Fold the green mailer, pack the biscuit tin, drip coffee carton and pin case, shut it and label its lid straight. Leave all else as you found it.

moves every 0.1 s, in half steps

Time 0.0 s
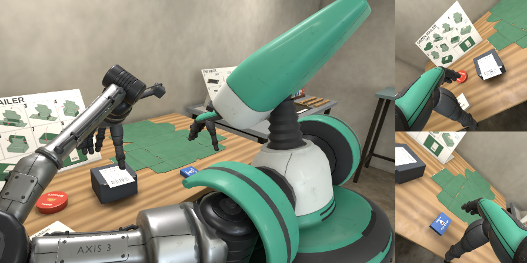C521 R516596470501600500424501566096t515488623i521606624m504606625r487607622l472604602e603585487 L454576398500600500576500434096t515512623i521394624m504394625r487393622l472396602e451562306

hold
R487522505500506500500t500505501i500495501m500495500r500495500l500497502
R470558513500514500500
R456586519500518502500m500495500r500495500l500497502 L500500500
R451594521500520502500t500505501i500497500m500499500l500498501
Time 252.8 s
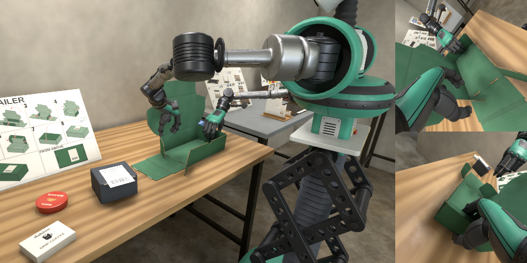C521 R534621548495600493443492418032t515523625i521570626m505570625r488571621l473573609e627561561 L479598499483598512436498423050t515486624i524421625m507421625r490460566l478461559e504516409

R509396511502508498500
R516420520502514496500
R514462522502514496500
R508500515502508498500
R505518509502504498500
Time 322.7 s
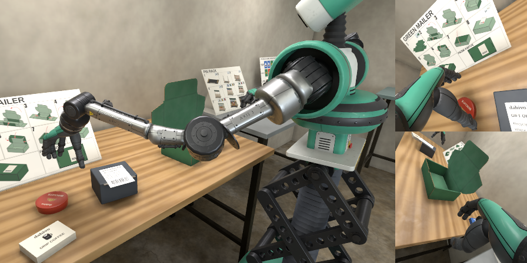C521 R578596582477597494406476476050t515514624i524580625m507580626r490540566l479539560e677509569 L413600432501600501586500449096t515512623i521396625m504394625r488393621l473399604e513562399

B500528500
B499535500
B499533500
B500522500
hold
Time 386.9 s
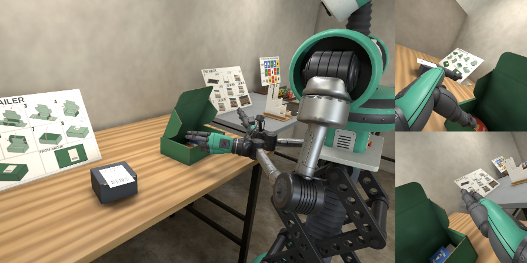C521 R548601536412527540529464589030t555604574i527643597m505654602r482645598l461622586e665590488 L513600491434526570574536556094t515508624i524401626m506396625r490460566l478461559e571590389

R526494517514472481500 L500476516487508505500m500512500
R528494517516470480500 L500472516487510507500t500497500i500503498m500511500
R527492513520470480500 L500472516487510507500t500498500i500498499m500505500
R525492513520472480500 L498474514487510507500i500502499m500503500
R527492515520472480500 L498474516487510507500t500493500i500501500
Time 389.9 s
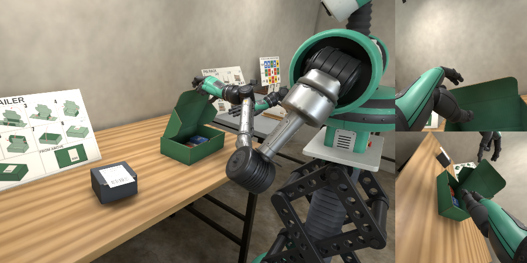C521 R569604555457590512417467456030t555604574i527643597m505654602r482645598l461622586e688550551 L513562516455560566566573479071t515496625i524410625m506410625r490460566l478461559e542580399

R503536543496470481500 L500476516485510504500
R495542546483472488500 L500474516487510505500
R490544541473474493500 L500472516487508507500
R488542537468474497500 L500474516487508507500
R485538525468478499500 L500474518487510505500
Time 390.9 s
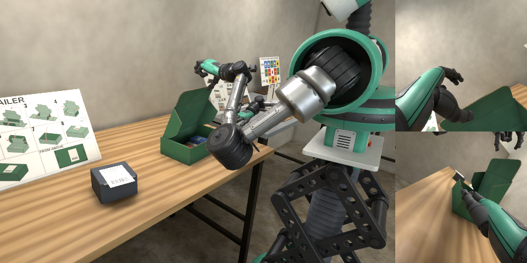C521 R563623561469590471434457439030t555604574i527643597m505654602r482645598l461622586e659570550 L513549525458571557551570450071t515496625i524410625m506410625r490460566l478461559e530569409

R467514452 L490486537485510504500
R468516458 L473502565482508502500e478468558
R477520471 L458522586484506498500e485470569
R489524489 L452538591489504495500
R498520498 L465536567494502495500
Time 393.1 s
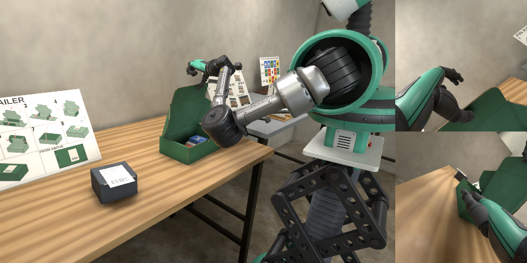C521 R556630552468590471434457439030t555604574i527643597m505655600r482648594l461622586e654574547 L503554544462579549548562438071t515496625i524410625m506410625r490460566l478461559e526563426

Rm500498503r500495506
Rm499497503r500494506 L502500498t500498500i500503500m500503500
Rm499497503r500495506 L516500486t500496500i500505500m500505500
Rm499496504r500494506 L531500469i500505500
L545500455t500496500i500505500m500505500
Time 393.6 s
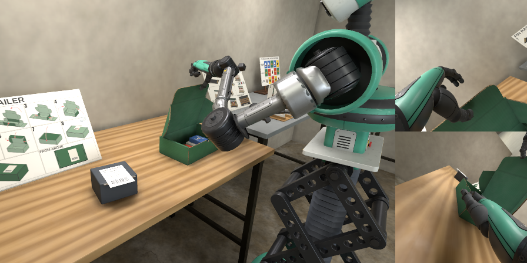C521 R556630552468590471434456439029t555604574i527643597m504653601r483647595l461622586e654574547 L508554540462578549548562438063t515493625i524415625m506415625r490460566l478461559e527564424

Rr499494507 L546500445t500496500i500504500m500504500
Rm500498503 L534506427498494498500t500496500e500512444
R502502502 L516514409496490498500t500496500i500503500m500502500
R510476517502502496500r500494508 L497518397496488498500t500485499i499508500m500508499r500499498l501499498
R522450539503502494500r500494507 L481522393496486498500t500498500i500501500m500502500r500499500l501500500
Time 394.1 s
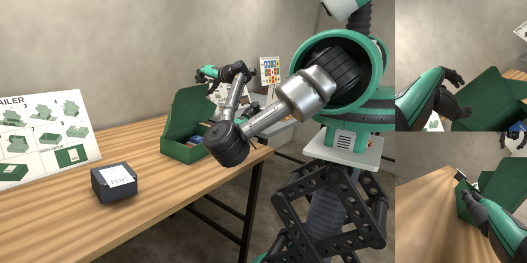C521 R557627554468591472433458439029t555604574i527643597m504652604r482643600l461622586e655573548 L513557518460579546553561440046t515483624i523422625m506422625r490460565l479461558e528567408

R537442566505504492500m500499500 L475522395496484498500t500502500i500498500m500499500
R543452585505504492500m500501498r500501499 L475522395496482498500r500500501e509482398
R534458592505504494500r500504495 L475522395498482496500l500500501e511472395
R510454590502504496500m500502498r500504495 L473524398501482494500e515466395
R468450571502504496500 L469528416509482489500e522470410
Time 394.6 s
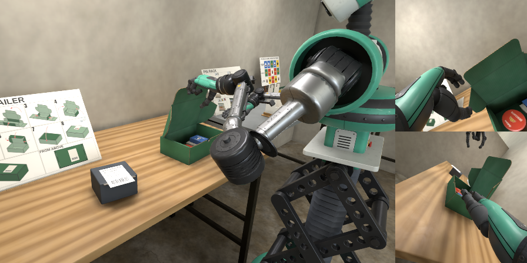C521 R564615576471593476429463440029t555604574i527643597m504653602r482644599l461622586e657565555 L506562492457581539563559449054t515488625i524419625m506419625r490460566l479461560e530563381

R430448551 L466530438518480484500e526478428
R409448538 L468530464526480481500e527492455
R412450533 L470528483528482481500
R444468520 L472526495530484481500
R477488508 L476524499530486481500
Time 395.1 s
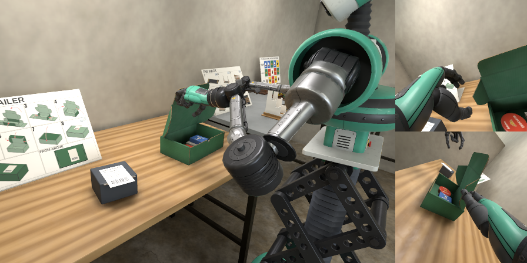C521 R546605584473593476429464440029t555604574i527643597m504653602r482645598l461622586e635558559 L498570486463577552579556474054t515488625i524419625m506419625r490460566l479461560e537561370

L479524504530486481500
L479522506530486481500
L477522508532486481500
L477524508532486481500e527532513
L477524508532486481500e526534517
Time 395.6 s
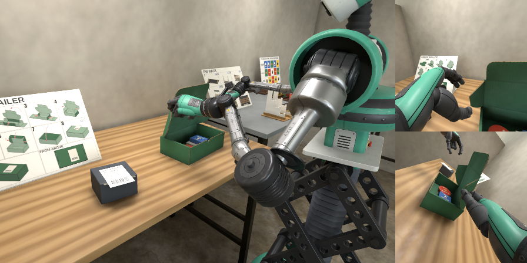C521 R546604584472593476429464440029t555604574i527643597m504653602r482645598l461622586e635558559 L493575488468566568589545498054t515488625i524419625m506419625r490460566l479461560e544569371

L479524508530486481500e528534519
L479524510530486481500e532536524
L479522510532486483500e533534526
L479524510532486481500e533536528
L481524508530486483500e531532528
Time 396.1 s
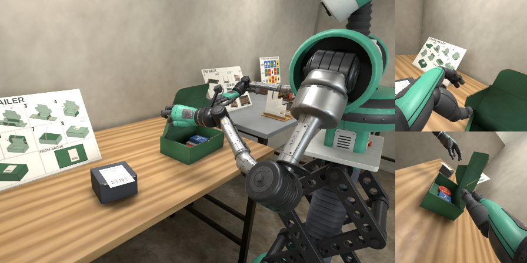C521 R546605584472593476429464440029t555604574i527643597m504653602r482645598l461622586e635558559 L488581491469550580594527520054t515488625i524419625m506419625r490460566l479461560e551578377

L489514507519492488500e520520520
hold
L500500500
hold
L498500502
L494504517
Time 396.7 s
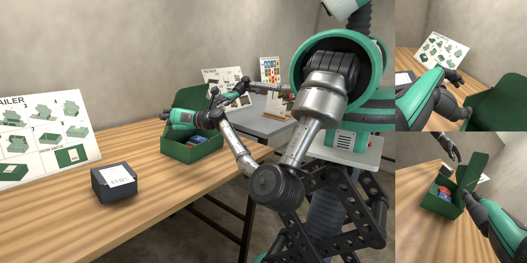C521 R546604584472593476429464440029t555604574i527643597m504653602r482645598l461622586e635558559 L487582492469547583595522523054t515488625i524419625m506419625r490460566l479461560e554581379

L488508537498498500500
L485510547
L485512547
L485512545498500498500
L487510543e483504544
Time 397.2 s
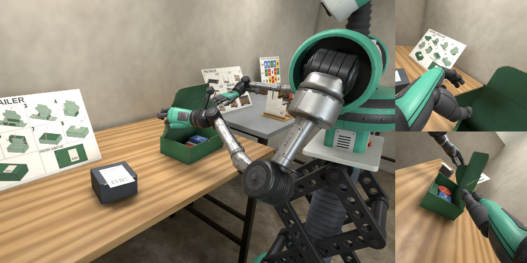C521 R546605584472593476429464440029t555604574i527643597m504653602r482645598l461622586e635558559 L483586503468548582595522524054t515488625i524419625m506419625r490460566l479461560e552584391

L491506527
L497502510498500500500
hold
hold
hold
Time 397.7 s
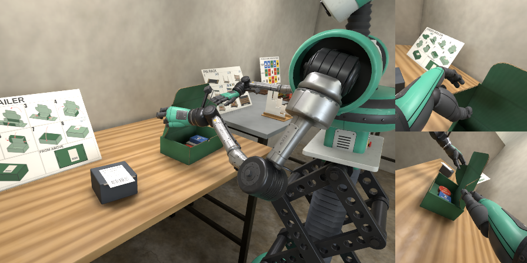C521 R546604584472593476429464440029t555604574i527643597m504653602r482645598l461622586e635558559 L482586506469549581595522524054t515488625i524419625m506419625r490460566l479461560e550584395

hold
Lt500494500i500505500m500505500
L500500500
Li500505500m500505500
Lt500495500i500505500m500505500
Li500505500m500505500
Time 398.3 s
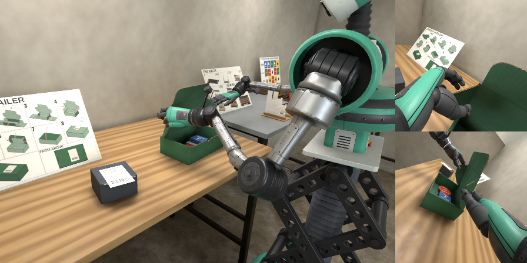C521 R546604584472593476429464440029t555604574i527643597m504653602r482645598l461622586e635558559 L482586506469549581595522524043t515482625i524424625m506425625r490460566l479461560e550584395

Lt500496500i500505500m500505500
Lt500496500i500505500m500505500
Lt500495500i500505500m500505500
Lt500495500i500505500m500505500
Lt500495500i500505500m500505500
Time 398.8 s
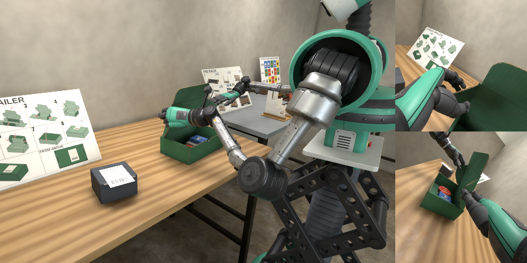C521 R546604584472593476429464440029t555604574i527643597m504653602r482645598l461622586e635558559 L482586506469549581595522524028t515475625i524432625m506433625r490460566l479461560e550584395

Lt500495500i500505500m501505500
Lt499495500i500505500m501505500
Lt499495500i500505500m500505500
Lt500495500i500505500m500505500
Lt500495500i500506500m500505500
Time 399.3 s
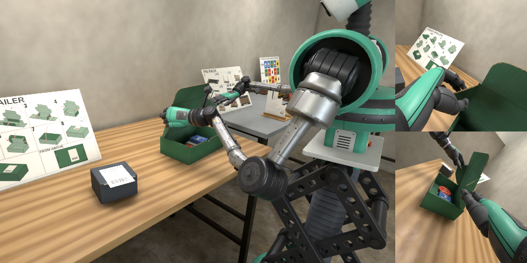C521 R546604584472593476429464440029t555604574i527643597m504653602r482645598l461622586e635558559 L482586506469549581595522524013t515468625i524440626m506440625r490460566l479461560e550584395

Lt500494500i500506500m500505500
Lt500494500i500506500m500505500
Lt500494500i500506500m500505500
Lt500494500m500505500
Lt501492497i499505498m499504498
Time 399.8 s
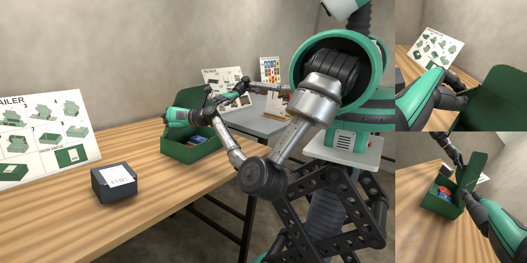C521 R546604584472593476429464440029t555604574i527643597m504653602r482645598l461622586e635558559 L482586506468549581595522524000t515462625i524447626m507446626r490460566l479461560e550584395

Lt503476489i497512494m499511493r500500498l500500498
Lt505462478i495519490m498518488r500500497
Lt506459474i494521488m498519487l501500497
Li494521489m497520488r500500497
Li495522489r500500497l501499497
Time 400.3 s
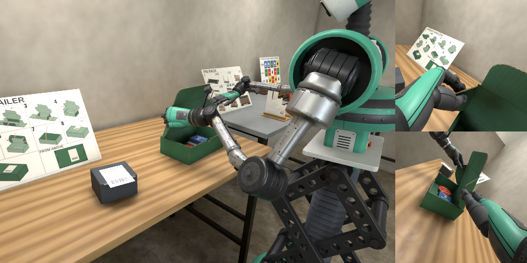C521 R546605584472593476429463440029t555604574i527643597m504653602r482645598l461622586e635558559 L482586506469549581595522524000t515459624i523448625m507447625r490460563l479461557e550584395

Lt507460476
Lr500500497l500500498
Lm497520487r500500497l500500498
hold
Lr500499498l500499498
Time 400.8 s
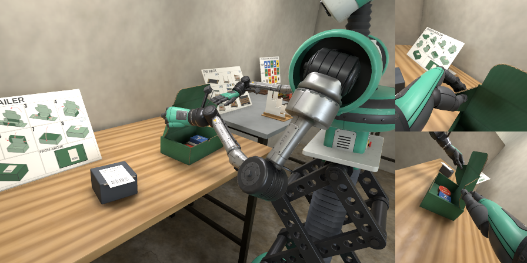C521 R546604584472593476429464440029t555604574i527643597m504653602r482645598l461622586e635558559 L482586506468549581595522524000t515459624i524448625m507447625r491460558l479460553e550584395

hold
hold
Lr499499499l500499499
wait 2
Lr500499499
R500498496
R499496490500498502500
R500498482 L500498500500498498500
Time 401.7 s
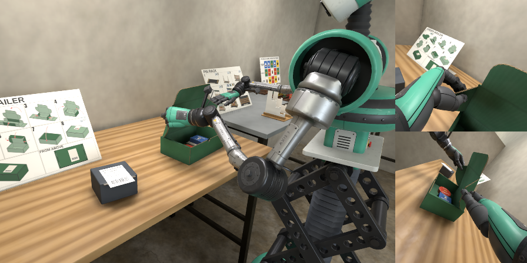C521 R546604583472593476429463440029t555604574i527643597m504653602r482645598l461622586e636559559 L482586506468549581595522524000t515459624i524448625m507447625r490458556l478459551e550584395

R500500478 L500498502500494496500
R501504476 L503496506501488494500
R501504476 L507496507501482492500
R503506474498500500500 L513498509503478492500
R501504470 L517500512505478494500
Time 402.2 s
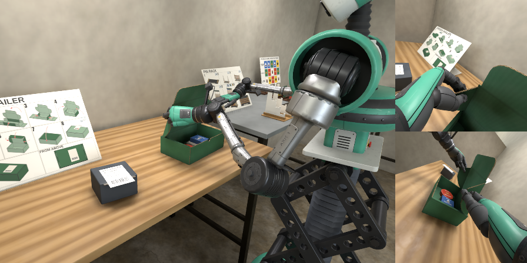C521 R546605577472593476429463440029t555604574i526643597m504653602r482645598l461622586e640561558 L483586507460550577592516537000t515459624i524448625m507447625r490458556l478459551e554587401

R499504468 L519502512505480494500
R499504470 L517500514504484496500
R499504474m501500500 L514500516502488498500
R497506474m502500500e505512490 L514500518502492498500
R493506473 L514500518502492498500e504500523
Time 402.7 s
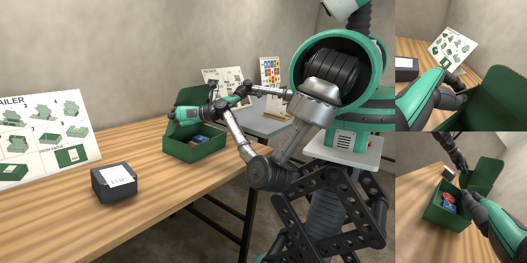C521 R545606570471592475429462441029t555604574i527643597m503652603r482645598l461622586e644564556 L486586510452549573587513548000t515459624i524448626m507447625r490458556l478459551e559589410

R489504473m503501500 L514500518504492500500e496498520
R496506479m502501499 L515504508504494504500e498500504
R509512489 L517514494503502510500e504502478
R519518496 L518522482500506514500e508502461
R520520498m500501499 L518526478500506516500e509502457
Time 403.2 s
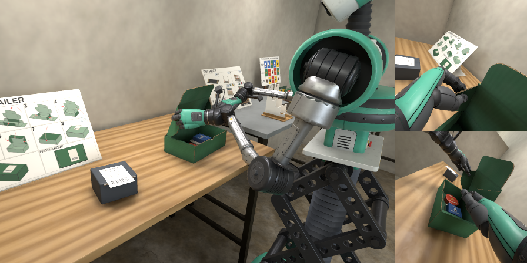C521 R547609566471593476429462440029t555604574i527643597m506653603r482644598l461622586e646566555 L490588510448543574585518550000t516459624i524448626m507447625r490458556l478459551e559589408

R520522500m499502498 L518528478500504516500
R516524498m499501499 L518536480498500514500
R528526505m499501499 L518544482499498512500
R552528518500498502500m499501499 L518552484499496512500
R574534522498496504500m499501499 L518558484501496510500
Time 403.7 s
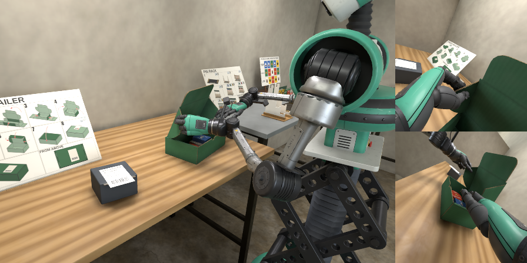C521 R554615567471592475430462440030t555604574i527643597m505655600r482645598l461622586e652567554 L493590506442533574581529551000t523455623i526444627m507446625r490458556l478459551e562590402

R582544509493494505500m499499501 L520562486501494508500
R565542497m500499500 L520566486499494508500
R531524495498498502500 L519570488499496508500
R504504500m500499500 L517572490499496506500t493469479i491530486r500499499
L517574492502494504500
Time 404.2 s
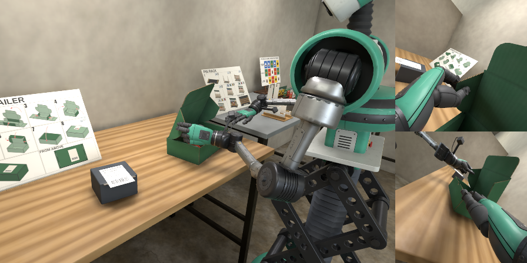C521 R567621568468591472433458439029t555604574i527643597m504654601r482645598l461622586e660568552 L495597503433521571573538557000t531447619i527437628m508442627r490457556l478459551e564590402

L517566492500496502500t491473482
Rm500500501
hold
L515544496497502492500
hold
hold
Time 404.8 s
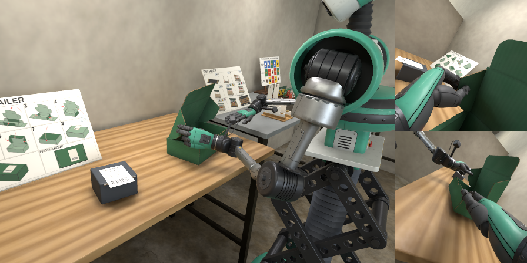C521 R567621568469591472433458439029t555604574i527643597m504653602r482645598l461622586e660568552 L495599503431518570570540559000t532446618i528436628m508441627r490457556l478459551e564590404

L513544495
hold
R496502502
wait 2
R498500502
hold
L513542495
L510534497
L506524497499500494500
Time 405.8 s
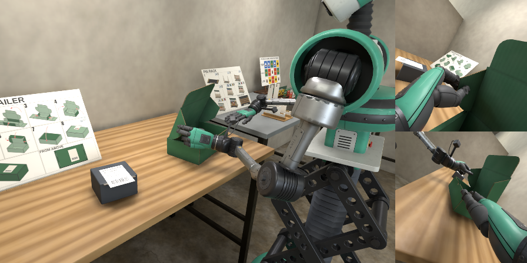C521 R567622568469591472433458439029t555604574i527643597m504653602r482645598l461622586e660568552 L495599503431518570571540558000t531446619i528436628m508441627r490457556l478459551e564590403

L504514498498500496500
L502506498500500498500
L500496498500500498500
L498490498500500500500
hold
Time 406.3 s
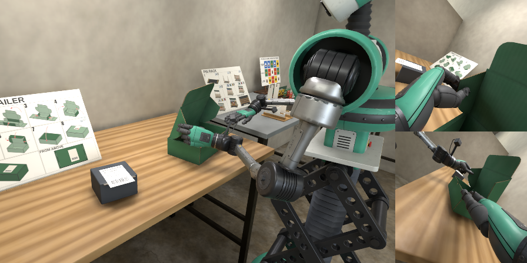C521 R567622568469591472433458439029t555604574i527643597m504653602r482645598l461622586e660568552 L495597503431518570570541558000t530449620i526440628m507445626r490457556l478459551e564591403

L500496498t493471481i492529487m497521487
R500500500
hold
hold
hold
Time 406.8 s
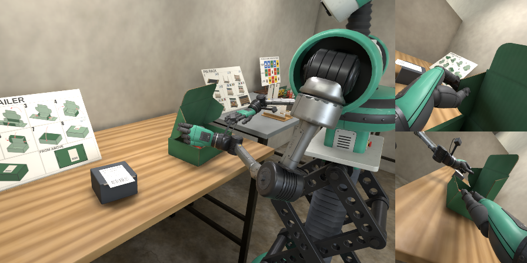C521 R567621568469591472433458439029t555604574i527643597m504653602r482645598l461622586e660568552 L495597503431518570570542558000t530449620i526440628m507446626r490457556l478459551e564590403

hold
Lt497477486i494522491m498515491
Lt497492496i498508498m499505497
Lt500501500i500499500m501499500
Lt500501500
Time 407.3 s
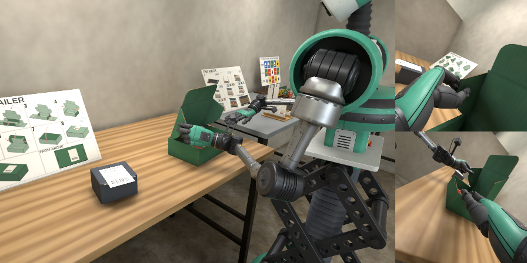C521 R567622568469591472433458439029t555604574i527643597m504653602r482645598l461622586e660568552 L495597503431518570570541558000t531451620i527438628m506444626r490457556l478459551e564590403

Lt499501500i499498500m501499500
Lt499502500i499498499m501499499
Lt496507501i499494499m500495499r500501501l500501501
Lt491519503i499492498m500489498r500501502l500501504
Lt488522503i499492498m500485498r500502506l500501503
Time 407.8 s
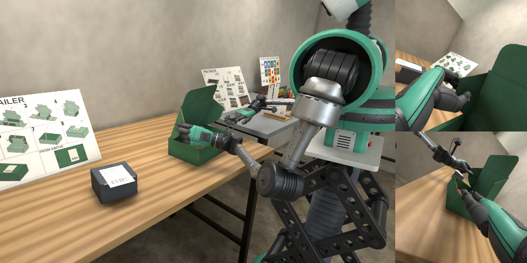C521 R567622568469591472433458439029t555604574i527643597m504653602r482645598l461622586e660568552 L495597503431518570570541558014t525463622i525432626m507435625r490458557l478460553e564590403

Lt489516503i499496499m499487499r500501504l501501506
L500500500t493508501i499500499m499496500r500503504
Lt496503501m499502501r500502503
Lm500504501r500501503l500500502
Lr500500502
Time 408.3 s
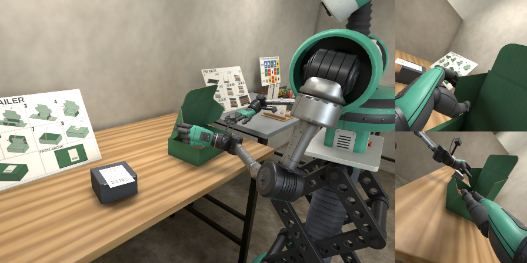C521 R567622568469591472433458439029t555604574i527643597m504653602r482645598l461622586e660568552 L495597503431518570570541558031t516475624i524430625m506429625r490461563l479460558e564590403

Li500501500r500500502
L502496500498500498500m500501500r500500502
R502494504 L502492502497502494500r500499501
R509470525502500496500 L502490502497504494500i499502500r500499501
R511442545505502494500 L502490502497504494500
R487434549505502494500 L502490502497502494500
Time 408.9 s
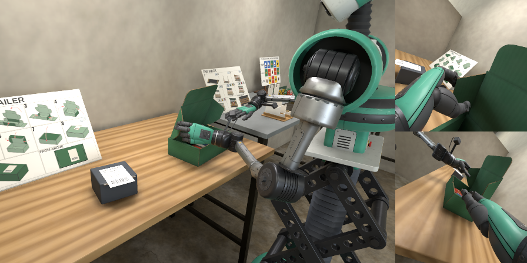C521 R568618571470592473432460439029t555604574i527643597m504653602r482645598l461622586e660565554 L495596503433522571573539556030t516476625i524430625m506431625r490460566l479460559e565590402

R454440539502502496500 L502488502497502494500
R429452526 L502490502495502491500e494498495
R426462512502500498500 L502490502495504491500i501501500e495498493
R449480490 L502490502497504494500
R477494475 L502490500497502494500
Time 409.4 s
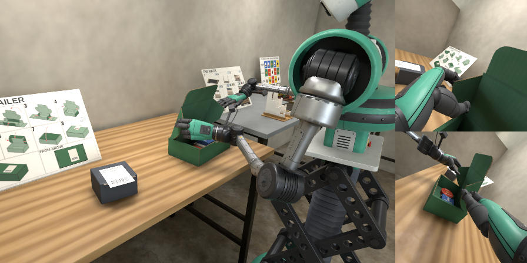C521 R554605578473593475430463438029t555604574i527643597m504653602r482645598l461622586e646561558 L496593504437530571577536553030t515476625i524431625m506431625r490460566l479460559e564590401

R497504472 L506494501i500501500
R501504474 L510498503
R501504476 L513502507
R499506476 L515502510
R498504478 L517502512
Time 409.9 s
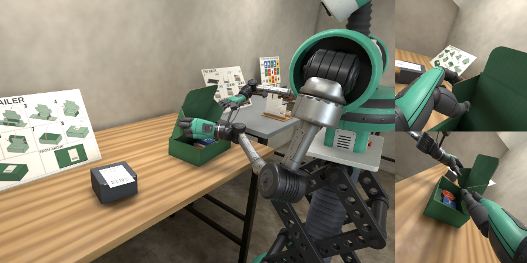C521 R553606573472593476430463439029t555604574i526643597m504653602r482645598l461622586e650563557 L498593505437532571577535553030t515476625i524430626m506431625r490460566l479460559e565591402

R498504478m501500500 L517502512
R498504482 L515500512
R496504483 L513500513i500503499
R496502485m502500499 L511498513
R496500485 L509498513
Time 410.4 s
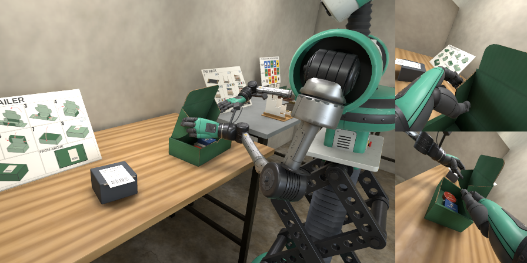C521 R552607568472593475430463439029t555604574i527643597m503653603r482645598l461622586e651564556 L501593508437532571577535553031t515476625i524429626m506431625r490460566l479460559e567591405

R497500490 L507498509i500504499
R498500496m502500500
Rm501500501 L502500502
hold
Rm501501500e496506496 Li500505500
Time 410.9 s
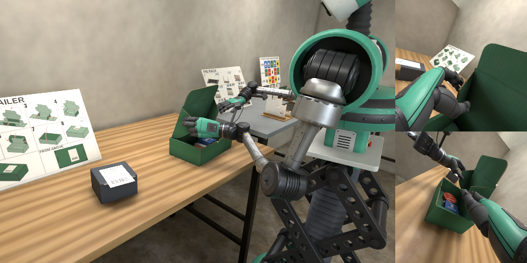C521 R552607566472593475430463439029t555604574i527643597m505652603r482645598l461622586e651564556 L502593509437532571577535553030t515476625i524430625m506431625r490460566l479460559e567591405

R504506496m500502498 L506506497
R509512493 L511512493502502502500i499505499
R511514491500500500500m500502497 L513516491502502504500
R511514493m500502497 L513518493502500504500
R511516493 L513518493502500504500
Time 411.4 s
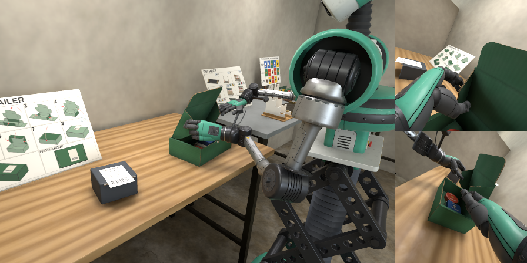C521 R554609565472593475431462439029t555604574i527643597m505653603r482645598l461622586e653566555 L504596507437529572577536553030t515476625i523431625m506431625r490460566l479460559e568591404

R511518493 L513518493504500502500
R509516493 L511520493502500502500
R509516493 L511520493502500504500
R507518493 L511520493502500504500
R507518493 L509520493504500502500
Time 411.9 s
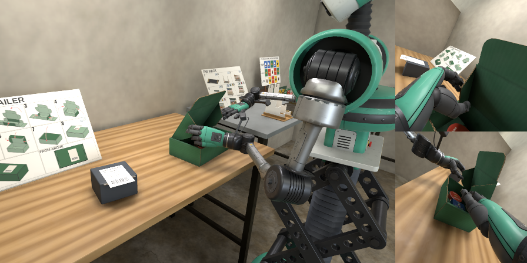C521 R556613563472593475431462439030t555604574i527643597m505654600r482645598l461622586e656567553 L507600506436526572576537554030t515476625i523431625m506431625r490460566l479460559e569591402

R507518493m500500501 L509522495502500502500
R507518495 L509520495502500504500
R506520497 L509520495502500504500i500502500
R504518496m500500499 L507520495504500502500
R502512496m499500500 L504512496502500502500
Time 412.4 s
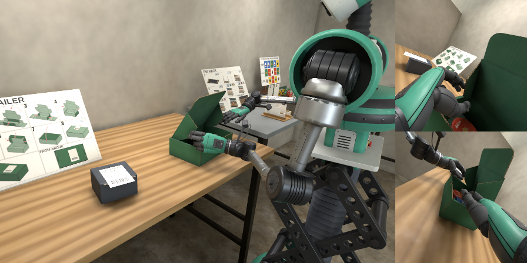C521 R558619562472593475431462439030t555604574i527643597m505654601r482645598l461622586e656568552 L509605504435522573574538555029t515476625i523432625m506431625r490460566l479460559e570592401

Li500501500l500501501
Rm499500500
Rm500501499
R502500502 L498500500
R509500507m501500499 L497498492i500501500
R517500510m501500498 L498492480
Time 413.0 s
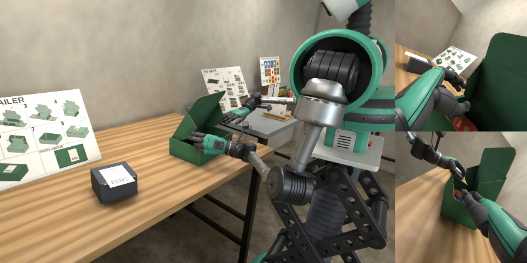C521 R559619562472593475431462439030t555604574i527643597m504654602r482645598l461622586e657568552 L509606503435522573574538555029t515476625i524432625m506431625r490460566l479461560e570592401

R528506497498496502500 L524478466
R536512480496494504500 L555466458498502500500
R530522463495494506500m500500501 L568456465488508501500i500499500e514490441
R517528456495496506500m500499502 L562450481478514502500
R502532464m500499502 L545452497472518501500
